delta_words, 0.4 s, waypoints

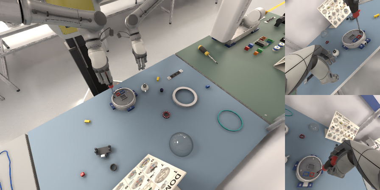R -186 506 473, 1 100 0, 27 -1 -96, 26, tips 15 28 134, 26 69 135, 8 71 135, -11 65 132. L -48 612 675, 0 100 0, -40 0 92, 42, tips 14 -22 134, 26 -80 135, 7 -80 135, -11 -44 71. Base. Camera 705, -3 81 59, 100 4 0

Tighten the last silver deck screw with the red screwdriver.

R down 2 tipnear 1 cw 20 tipleft 1 close 15t496518495i498489497m500495499 L right 0 close 1t500500500i500500500m500500500r500500500 B500500500
